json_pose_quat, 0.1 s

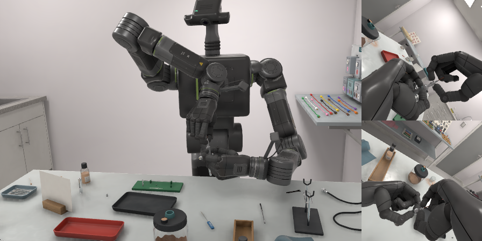R 439 -46 192, 6 -3 -100, 92 -39 7, 0, tips 18 35 107, 19 58 108, 6 43 74, -10 40 66, -21 39 59. L 434 -48 172, -67 -72 18, -73 68 0, 0, tips 18 -35 106, 19 -55 108, 7 -45 63, -10 -43 56, -22 -42 51. Base. Camera 1378 -68 502, -97 -5 -24, -4 100 -4
{"right": {"position": [0.439, -0.046, 0.192], "rotation": [0.029, 0.833, 0.552, 0.018], "gripper": 0.000, "thumb": [0.018, 0.035, 0.107], "index": [0.019, 0.058, 0.108], "middle": [0.006, 0.043, 0.074], "ring": [-0.010, 0.040, 0.066], "little": [-0.021, 0.039, 0.059]}, "left": {"position": [0.434, -0.048, 0.172], "rotation": [0.704, 0.257, -0.587, 0.307], "gripper": 0.000, "thumb": [0.018, -0.035, 0.106], "index": [0.019, -0.055, 0.108], "middle": [0.007, -0.045, 0.063], "ring": [-0.010, -0.043, 0.056], "little": [-0.022, -0.042, 0.051]}, "base": [0.000, 0.000, 0.000]}

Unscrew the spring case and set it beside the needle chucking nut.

{"right": {"rotation": [0.027, 0.796, 0.604, 0.018], "index": [0.019, 0.052, 0.108], "middle": [0.006, 0.044, 0.074], "little": [-0.022, 0.039, 0.059]}, "left": {"position": [0.434, -0.048, 0.173], "thumb": [0.021, -0.055, 0.094], "index": [0.024, -0.035, 0.090], "ring": [-0.010, -0.042, 0.057]}}
